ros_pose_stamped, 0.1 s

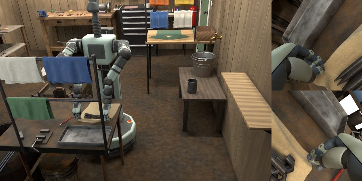R 593 -9 745, -11 0 -99, 99 2 -11, 0, tips 13 41 104, 19 41 105, 6 40 105, -11 39 103. L 592 194 750, -11 1 -99, -99 -1 11, 0, tips 13 -40 101, 19 -48 105, 4 -48 104, -11 -45 102. Base. Camera 1905 718 1724, -86 -19 -47, -20 98 -4
right_pose: {position: {x: 0.5934, y: -0.0088, z: 0.7454}, orientation: {x: -0.699, y: -0.713, z: 0.041, w: 0.040}}
right_gripper: {position: 0.0000}
right_thumb: {thumb_x: 0.0130, thumb_y: 0.0410, thumb_z: 0.1039}
right_index: {index_x: 0.0191, index_y: 0.0414, index_z: 0.1053}
right_middle: {middle_x: 0.0063, middle_y: 0.0403, middle_z: 0.1052}
right_ring: {ring_x: -0.0106, ring_y: 0.0386, ring_z: 0.1026}
left_pose: {position: {x: 0.5923, y: 0.1937, z: 0.7496}, orientation: {x: 0.710, y: -0.702, z: -0.043, w: 0.036}}
left_gripper: {position: 0.0000}
left_thumb: {thumb_x: 0.0129, thumb_y: -0.0396, thumb_z: 0.1015}
left_index: {index_x: 0.0192, index_y: -0.0480, index_z: 0.1049}
left_middle: {middle_x: 0.0039, middle_y: -0.0479, middle_z: 0.1041}
left_ring: {ring_x: -0.0107, ring_y: -0.0446, ring_z: 0.1022}
base: {forward: 0.0000, left: 0.0000, turn_left: 0.000}

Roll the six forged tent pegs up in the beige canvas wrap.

right_pose: {position: {x: 0.5943, y: -0.0089, z: 0.7525}, orientation: {x: -0.699, y: -0.713, z: 0.041, w: 0.040}}
right_thumb: {thumb_x: 0.0150, thumb_y: 0.0570, thumb_z: 0.0959}
right_index: {index_x: 0.0161, index_y: 0.0314, index_z: 0.1003}
right_middle: {middle_x: 0.0043, middle_y: 0.0353, middle_z: 0.1022}
right_ring: {ring_x: -0.0106, ring_y: 0.0406, ring_z: 0.1026}
left_pose: {position: {x: 0.5924, y: 0.1938, z: 0.7496}, orientation: {x: 0.710, y: -0.702, z: -0.043, w: 0.036}}
left_thumb: {thumb_x: 0.0158, thumb_y: -0.0555, thumb_z: 0.0931}
left_index: {index_x: 0.0172, index_y: -0.0358, index_z: 0.0994}
left_middle: {middle_x: 0.0033, middle_y: -0.0443, middle_z: 0.1016}
left_ring: {ring_x: -0.0107, ring_y: -0.0445, ring_z: 0.1022}
